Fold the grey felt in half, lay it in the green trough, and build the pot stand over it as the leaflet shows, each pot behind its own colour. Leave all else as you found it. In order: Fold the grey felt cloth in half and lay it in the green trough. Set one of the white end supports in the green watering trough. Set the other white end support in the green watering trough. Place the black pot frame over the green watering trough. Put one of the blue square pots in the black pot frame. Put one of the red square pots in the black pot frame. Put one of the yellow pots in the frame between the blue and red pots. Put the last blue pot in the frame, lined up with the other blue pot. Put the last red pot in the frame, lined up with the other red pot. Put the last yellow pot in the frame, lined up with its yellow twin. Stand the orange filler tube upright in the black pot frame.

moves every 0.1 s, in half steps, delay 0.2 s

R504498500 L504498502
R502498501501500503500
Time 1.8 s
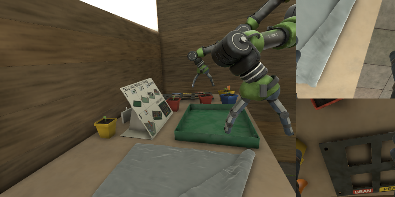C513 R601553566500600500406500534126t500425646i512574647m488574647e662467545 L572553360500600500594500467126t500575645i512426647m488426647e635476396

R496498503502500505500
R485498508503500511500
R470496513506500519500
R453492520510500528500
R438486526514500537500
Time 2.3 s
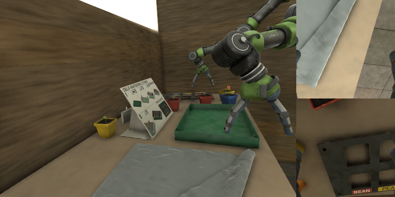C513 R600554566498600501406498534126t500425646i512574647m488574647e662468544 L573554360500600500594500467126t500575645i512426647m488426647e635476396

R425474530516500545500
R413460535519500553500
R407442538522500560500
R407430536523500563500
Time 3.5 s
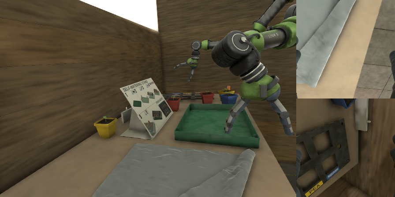C513 R563529579429566525438425522126t500425646i512574647m488574647e674479540 L573554360500600500594500467126t500575645i512426647m488426647e634476396

hold
R504498502500500500500
hold
hold
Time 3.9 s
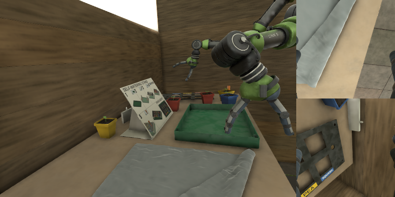C513 R563528580427564526440423522126t500425646i512574647m488574647e674479540 L573554360500600500594500467126t500575645i512426647m488426647e634476396

R503504499 L502502501
R503516499e495514502 L502514501e496514500
R503534499e495532502 L502532501e496534500
R504552502e496548503 L504550502e497550501
R504564502e496552503 L504562502e494550499
R504562502e496550503 L502562501e494548499
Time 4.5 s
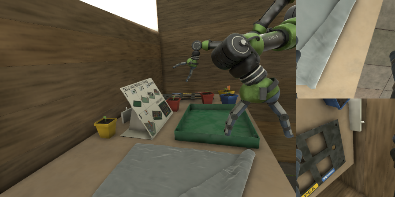C513 R563531580428564526440423522126t500425646i512574647m488574647e674481540 L573556360500600500594500467126t500575645i512426647m488426647e634478396

R504558502e496550503 L502556501e494548499
R502552501e495550502 L503550499e496550500
R502550501e495550502 L504548500e497552501
R503544499e495550502 L504544500e499554502
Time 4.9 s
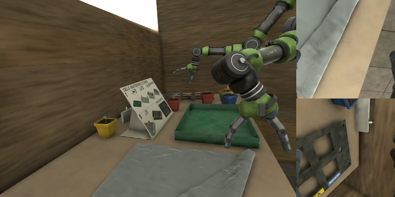C513 R563541580428564526440423522126t500425646i512574647m488574647e674491540 L572567360500600500594500466126t500575645i512426647m488426647e634487396

R504530500e497544501 L504530502e501546503
hold
hold
hold
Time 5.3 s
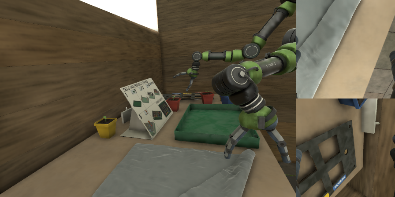C513 R563549580428564526440423522126t500425646i512574647m488574647e674500540 L573575360500600500594500467126t500575645i512426647m488426647e634497396

hold
hold
L502498501
Rt500508500i500492500m500492500 L499498502t500491500i500509500m500509500
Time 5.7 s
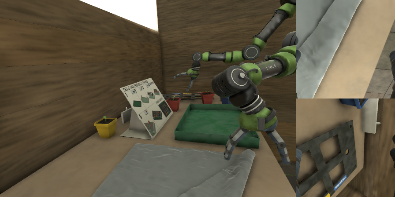C513 R563550580428564526440423522126t500425646i512574647m488574647e674501540 L573575360500600500594500467126t500575645i512426647m488426647e635498396

R503500499502496501500t500512500i500488500m500488500 L498500504499496502500t500488500i500512500m500512500
R504500493502492501500t500511500i500489500m500489500 L491502509499490502500t500489500i500511500m500511500
R507502488504484500500t500510499i500490499m500490499 L481506515500484504500t500489499i500511499m500511499
R509502480509474500500t500511500i500489500m500489500 L468506526499474506500t500489500i500511500m500511500
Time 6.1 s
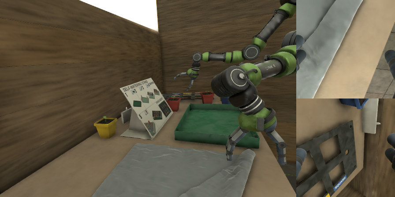C513 R563550580427564525440423521113t500434646i512564647m488564647e674501540 L572576360500600500595500468113t500566646i512436647m488436647e634498396

R511504472513464500500t500511500i500489500m500489500 L458508536500464509500t500489500i500511500m500511500
R513506464516454500500t500512500i500488500m500488500 L448504549500454513500t500488500i500512500m500512500
R517506457519446499500t500511500i500489500m500489500 L444496561501444514500t500489500i500512500m500512500
R518506450522438498500t500511500i500489500m500489500 L443486571501434514500t500489500i500512500m500512500
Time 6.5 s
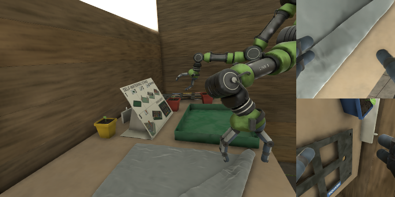C513 R564550576424563517438422507088t500447646i512552647m488552647e677503539 L566577365496600499599503483088t500553646i512448647m488448647e629494396

R521508445526434498500t500511500i500488500m500488500 L443476580502428513500t500488500i500512500m500512500
R519508444527430496500t500507500i500494500m500494500 L449470586504424509500t500499500i500501500m500501500
R518510442527430496500t500507499i500495499m500495499 L452464588507424504500t500493499i500506499m500506499
R515506442528430495500t500503500i500497500m500497500 L458462589509424500500t500496500i500503500m500503500
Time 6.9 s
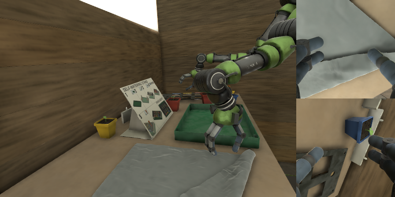C513 R566552566422563497440424474062t500460646i512539647m488539647e681506537 L555575377489599496597511522060t500540646i512462647m488462647e623489397

R516508441528430495500t500506499i500495499m500495499 L466460588510424499500i500505500m500505500
R516506441531430494500t500515497i500488498m500488498 L475462591511422497500t500494500i500504500m500504500
R516506441531430494500t500504500i500497500m500497500 L486466593511422497500t500485497i500512498m500512498
R516506441531430494500t500497501i500501501m500501501 L493470596508422498500t500495499i500504500m500504500
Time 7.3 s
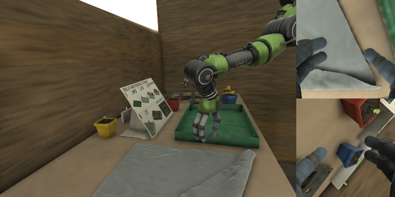C513 R569553556430567476456433440051t500466645i512534646m488534646e683508534 L547569392490599496578510562053t500535646i512466646m488466646e620486401

R516506441532430492500 L501476598508424498500t500503500i500498500m500498500
R515506440533430490500 L503480599507424499500
R515506440533432490500 L505482600508422498500
R513506439533432490500 L503486599505422498500
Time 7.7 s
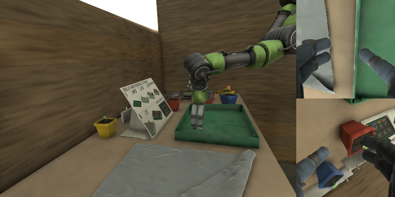C513 R572555545446576463485448416049t500467646i512532647m488532647e684508532 L546565408494600497542505591044t500530645i512470646m488470646e625493407

R516508438534434491500 L505486600506422497500
R516506438535434490500 L505488600505424498500
R517506436537434491500 L505488600505422498500
R514504437538434489500 L503490599504424497500
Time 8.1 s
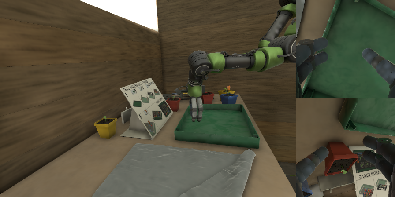C513 R574557533468587463523469408050t500466646i512533647m488533647e682508527 L546562427497600498492502600049t500533645i512467646m488467646e636502415

R515506435538434489500 L502490597504426497500
R514506437538436489500 L504490589503432499500
R516508438537440491500 L504492580503440499500
R513506443534444491500 L505494566503450499500
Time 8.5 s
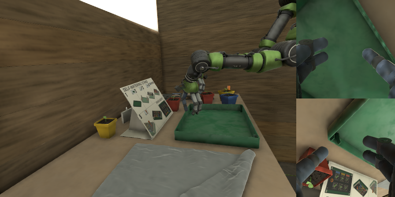C513 R577558524485595473552484416050t500466646i512533647m488533647e681507523 L545561442499600499454501589049t500533645i512467646m488467646e640505420

R514506449532452492500 L504494552503460499500
R511504458527460492500 L502494538500472500500
R509504466522468494500 L503496524500482500500
R506502476516478495500 L502496513500490500500
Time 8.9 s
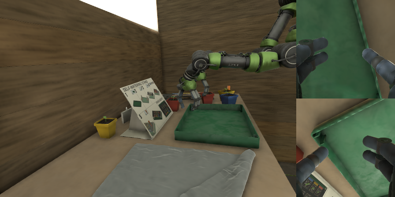C513 R579559514496599490576496435050t500466646i512533647m488533647e681507518 L546560453500600500431500572049t500534645i512467646m488467646e643507425

R506500485510486499500 L502498505
R505500491504492500500
hold
hold
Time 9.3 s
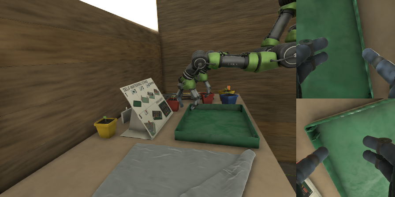C513 R580560510500600500584500446050t500466646i512533647m488533647e681507514 L545560455500600500426500567049t500534645i512467646m488467646e644507427

R504498502500500500500
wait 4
R504498500 L506496501
hold
hold
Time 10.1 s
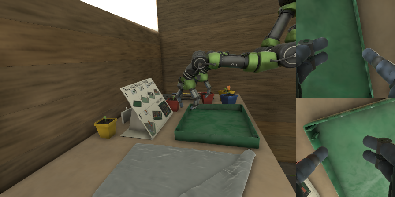C513 R580560510500600500584500446050t500466646i512533647m488533647e681507514 L546560455500600500426500567049t500534645i512467646m488467646e644507427

R504498502
hold
hold
B500502501
B502508503
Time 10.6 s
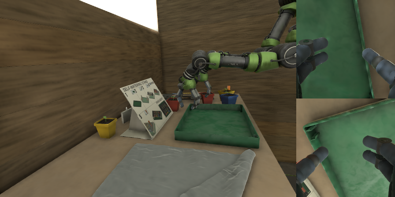C513 R580560510500600500584500446050t500466646i512533647m488533647e681507514 L546560455500600500426500567049t500534645i512467646m488467646e644507427

B504516505
R500498496 B505526508
B506535511
B508543514
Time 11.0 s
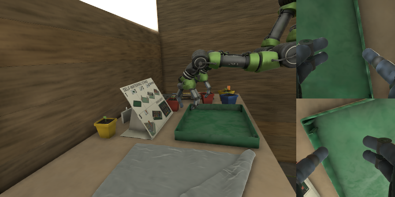C513 R578560506499600499585500447050t500466646i512533647m488533647e679507512 L544559451500600500426500567049t500534645i512467646m488467646e643507423

B510549516
B511554518
B512559519
B512563520
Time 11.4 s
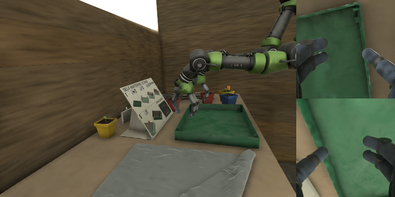C513 R567560483500600500587500451050t500466646i512533647m488533647e669507495 L535560426500600500423500564049t500534645i512467646m488467646e636507405

B512565521
B512566522
B513566522
B512565521
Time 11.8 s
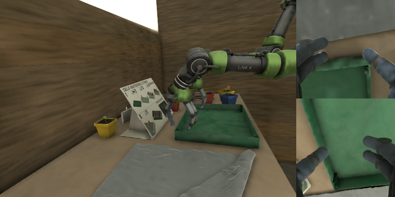C513 R552560450500600500590500456050t500466646i512533647m488533647e654507469 L524560392500600500419500559049t500534645i512467646m488467646e626507378

B512562520
B511558518
B511553517
B509547515
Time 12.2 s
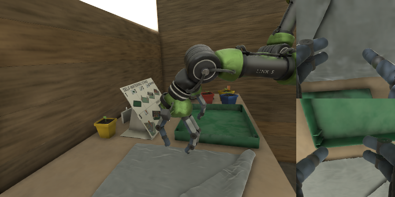C513 R539560412500600500593500462050t500466646i512533647m488533647e638507434 L515560352500600500415500553049t500534645i512467646m488467646e617507341

B508539513
B506531510
B505523508
B503515505
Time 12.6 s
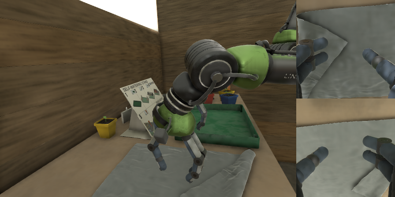C513 R532560390500600500594500466050t500466646i512533647m488533647e630507416 L510560329500600500413500550049t500534645i512467646m488467646e613507322

hold
hold
hold
hold
